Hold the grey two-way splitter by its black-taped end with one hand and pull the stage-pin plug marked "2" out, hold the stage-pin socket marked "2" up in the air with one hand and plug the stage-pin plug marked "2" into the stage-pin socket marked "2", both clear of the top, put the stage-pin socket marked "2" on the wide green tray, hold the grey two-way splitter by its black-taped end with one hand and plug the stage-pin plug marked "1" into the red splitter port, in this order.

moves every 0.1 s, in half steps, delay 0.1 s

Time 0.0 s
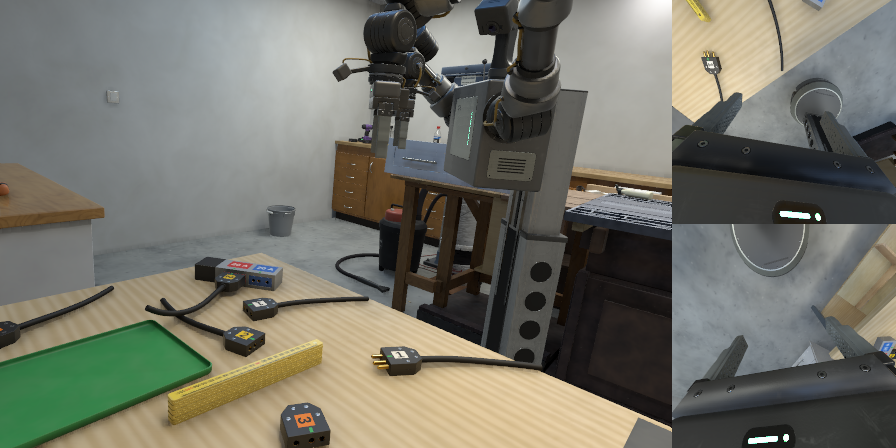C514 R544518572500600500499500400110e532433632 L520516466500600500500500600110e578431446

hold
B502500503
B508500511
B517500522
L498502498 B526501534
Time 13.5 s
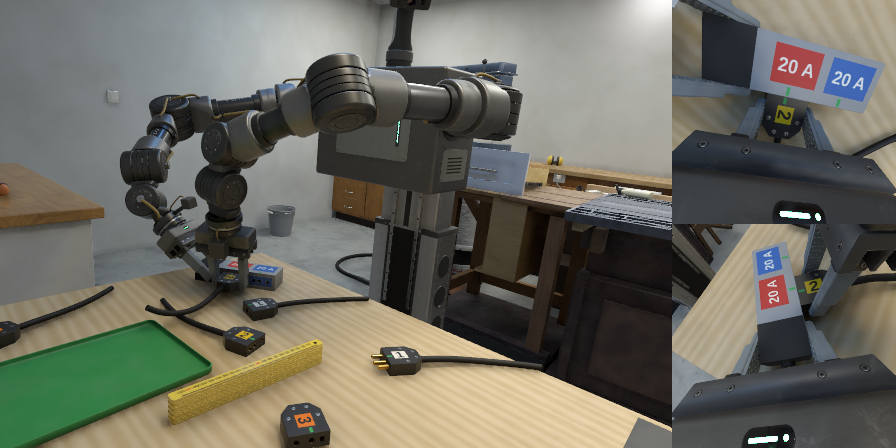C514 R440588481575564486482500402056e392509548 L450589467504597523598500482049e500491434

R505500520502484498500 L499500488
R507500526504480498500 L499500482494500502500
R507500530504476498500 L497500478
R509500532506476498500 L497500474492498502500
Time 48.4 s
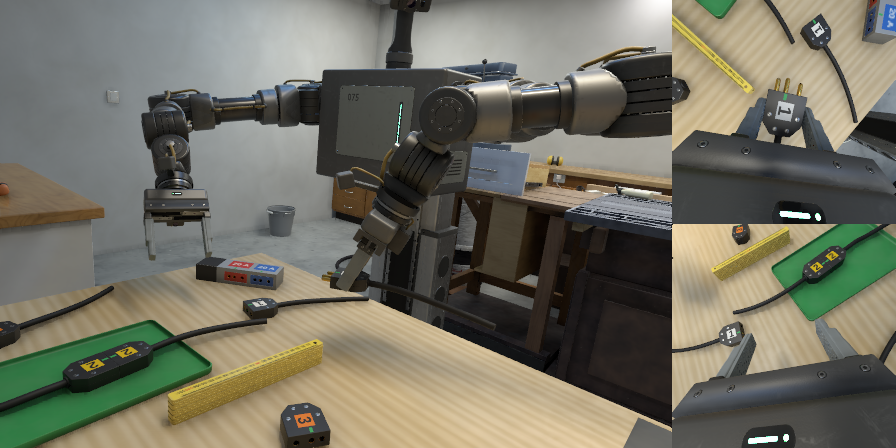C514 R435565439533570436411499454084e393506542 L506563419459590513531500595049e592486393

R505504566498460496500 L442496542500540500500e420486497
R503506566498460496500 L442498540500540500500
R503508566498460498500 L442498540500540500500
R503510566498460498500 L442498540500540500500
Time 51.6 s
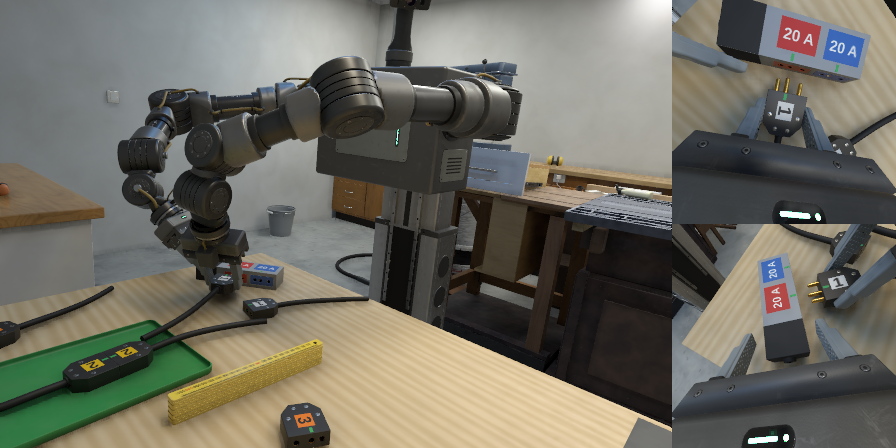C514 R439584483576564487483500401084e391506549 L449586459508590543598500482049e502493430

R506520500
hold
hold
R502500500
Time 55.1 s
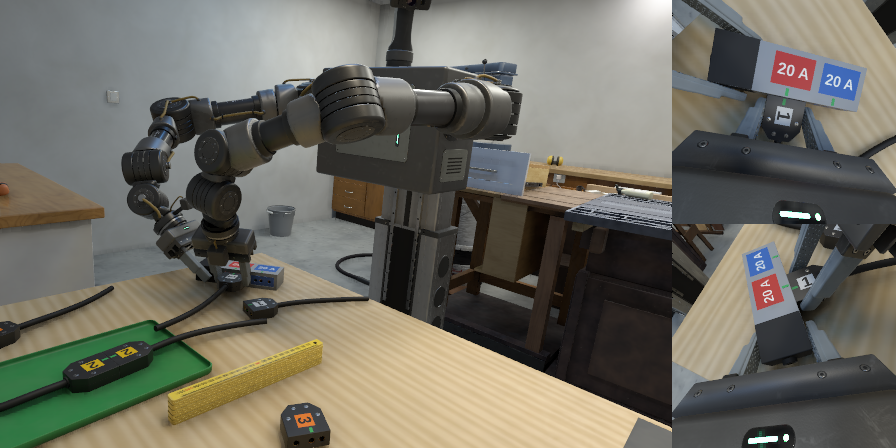C514 R440588481574564481475500403060e391511551 L451587469508590544599499485049e503495429

R502498500496492502500 L499502514502504500500
R504498510500486500500 L498502506500504500500
R503498516500484500460 L498502498496502502500
R501498514500490500490
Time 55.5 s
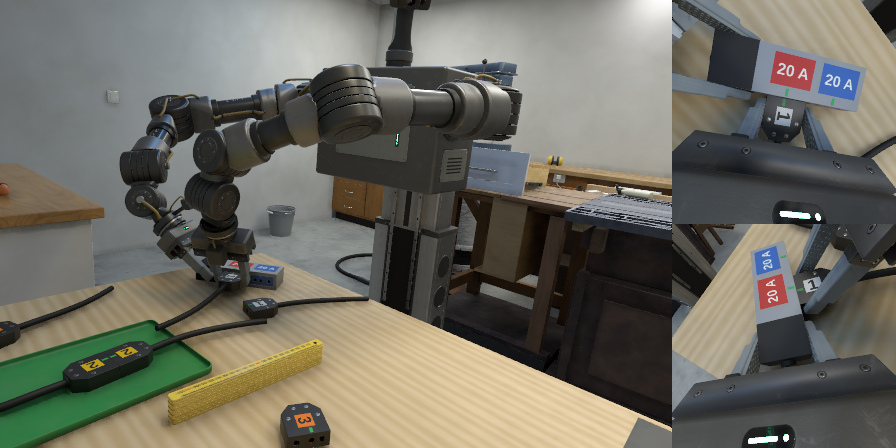C514 R440588482576564488484500401056e392509548 L451587470508589544599499483049e502495430

R504498510500496500490 L500502492
R504498504500500500490 L500502492
R502498500500502500500 L500502494498500500500
R502498498500502500500
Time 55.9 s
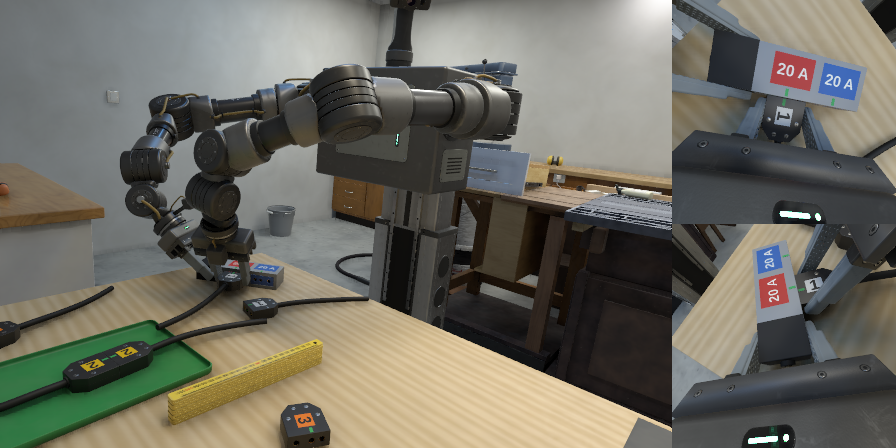C514 R440588483575565488484500401056e392509547 L451587470508590544598500482049e502495430

hold
hold
hold
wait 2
R500498500500500498516 L500502498498498500515
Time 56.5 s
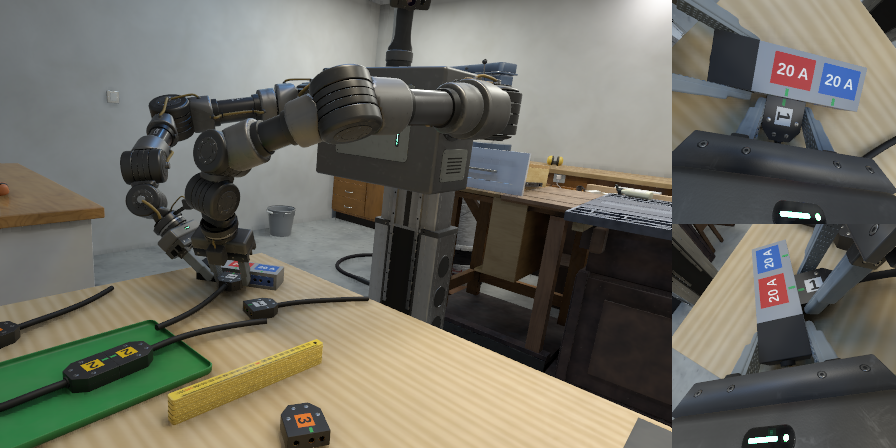C514 R440588482575565487483500401056e392509547 L451587470508589544598500482049e502495430

hold
L500502498
hold
R500496502 L500494498
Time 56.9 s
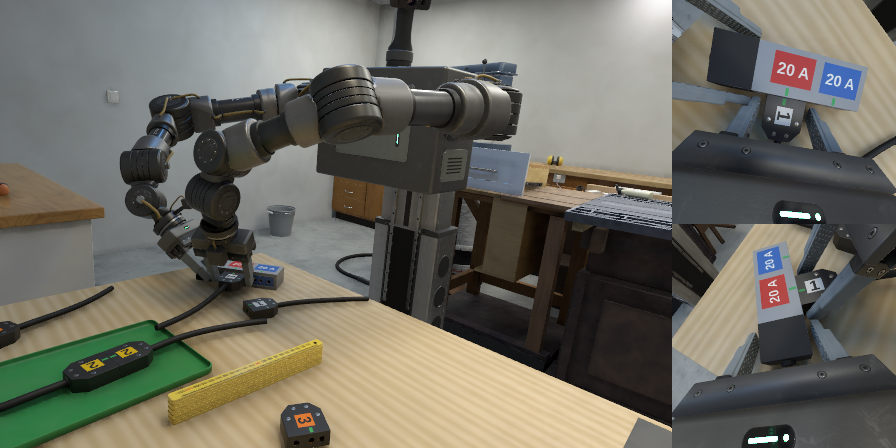C514 R440588482576564487483500401072e392509547 L451588469508590544598499483064e502495431

R498486502 L500484498
R492470502 L500468496
R486450501 L500450494
R480434503 L498434490
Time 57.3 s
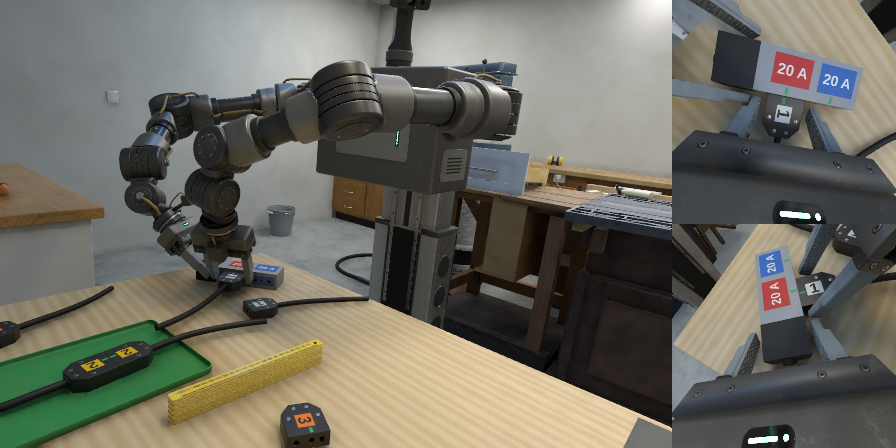C514 R439585483576564487483500401072e391507548 L451585469508590543598499483064e502493430

R478422505 L499420488
R474416505 L497412486e510434494
R474420505500500500500 L497416486e510434498
R476434503 L499430488
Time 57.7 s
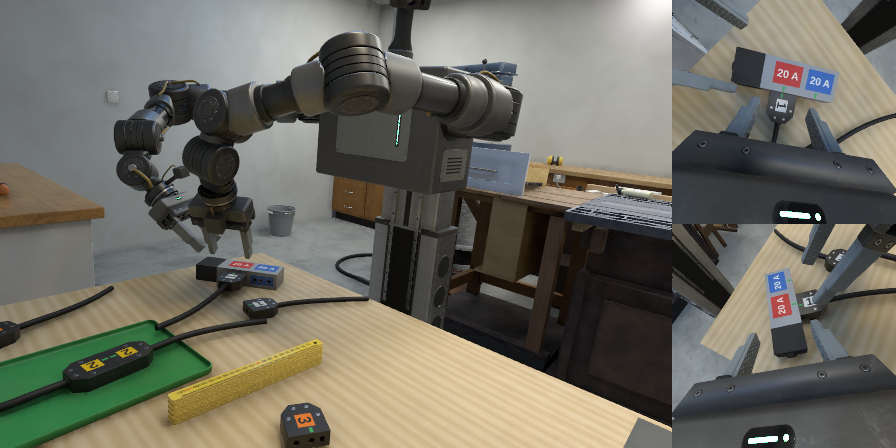C514 R435570483576564487483500401072e389498552 L450569466508590543599500483064e504482428

R482452503 L498450490
R488474501 L500472494
R494488500
L500498500
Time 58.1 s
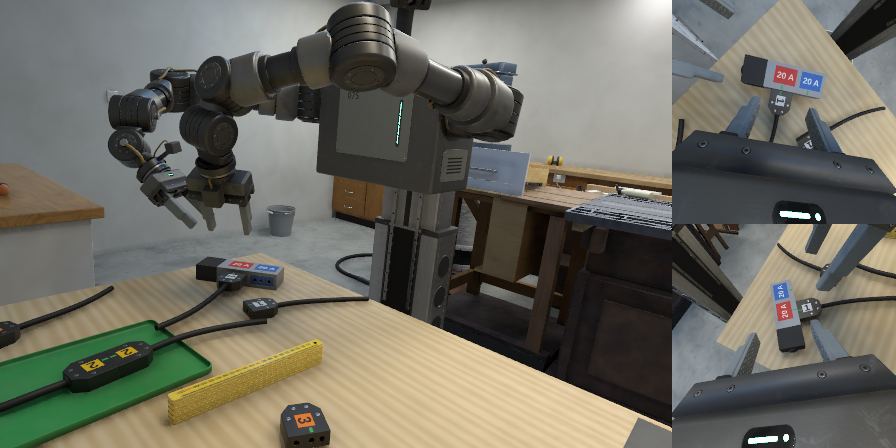C514 R431560484575564487483500401072e388491555 L450558464508590543599500483064e506474428

hold
hold
hold
hold
